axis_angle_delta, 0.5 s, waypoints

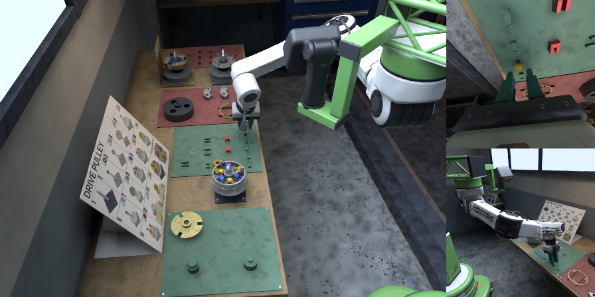R 837 -17 44, 26 -23 -94, 66 75 0, 26. Base. Camera 109 757 914, 54 -49 -68, -70 -72 -4

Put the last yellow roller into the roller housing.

position: -0.1 -0.1 -1.1; gripper: 0.7
base: 0.0 0.0 0.0
